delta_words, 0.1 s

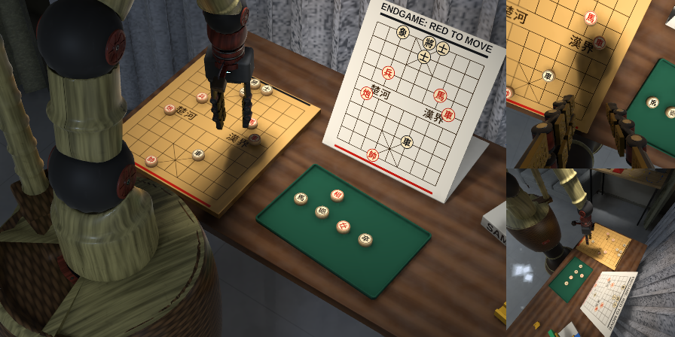R -81 1256 1266, 0 100 0, 98 0 -18, 40. Base. Camera 1449, -2 75 67, 100 3 0

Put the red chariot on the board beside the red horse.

done
